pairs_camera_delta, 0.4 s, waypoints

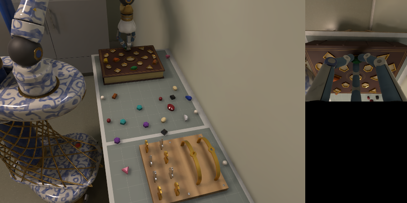R -133 -292 1155, -7 69 72, 97 22 -12, 14, tips 0 -14 146, 12 7 146, -14 8 147. Base. Camera 711, 7 -69 -72

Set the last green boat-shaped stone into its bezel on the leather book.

position x=-1 y=+4 z=+4 rotation rx=+0.1 ry=-1.4 rz=-1.4 grip=-14 thumb thumb_x=+0 thumb_y=+2 thumb_z=-1 index index_x=-3 index_y=+1 index_z=+0 middle middle_x=+6 middle_y=-4 middle_z=-3 | base forward=+0 left=+0 turn_left=+0.0
